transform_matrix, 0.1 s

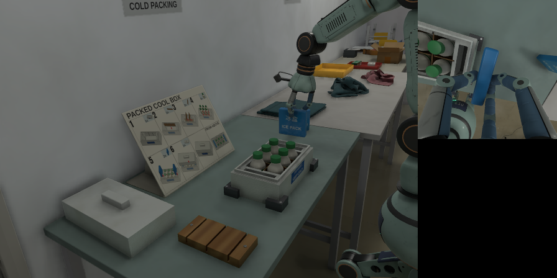R 372 -99 186, 17 -2 -98, -23 -97 -2, 15, tips 0 -26 147, 10 6 142, -2 9 146. Base. Camera -36 1012 566, 55 -75 -38, -82 -57 -6
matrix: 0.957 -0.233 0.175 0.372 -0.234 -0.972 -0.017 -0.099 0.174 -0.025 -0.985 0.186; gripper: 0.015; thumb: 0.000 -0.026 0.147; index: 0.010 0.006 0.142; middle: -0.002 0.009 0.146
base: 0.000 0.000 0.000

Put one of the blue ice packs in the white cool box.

matrix: 0.980 -0.095 0.175 0.369 -0.101 -0.995 0.025 -0.055 0.171 -0.042 -0.984 0.194; gripper: 0.000; thumb: 0.000 -0.002 0.136; index: -0.002 -0.005 0.132; middle: 0.014 -0.014 0.129
